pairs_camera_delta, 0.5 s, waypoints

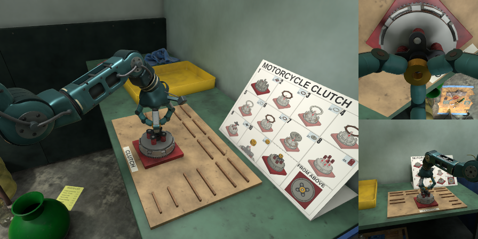R -77 25 737, -1 83 56, -79 33 -52, 24, tips 0 -22 136, 17 10 136, -17 10 136. Base. Camera 546, 1 -83 -56

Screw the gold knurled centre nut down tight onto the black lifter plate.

position x=-1 y=+5 z=+3 rotation rx=+0.1 ry=+0.1 rz=-0.2 grip=-15 thumb thumb_x=+0 thumb_y=+2 thumb_z=-1 index index_x=-4 index_y=-2 index_z=-2 middle middle_x=+3 middle_y=-2 middle_z=-2 | base forward=+0 left=+0 turn_left=+0.0
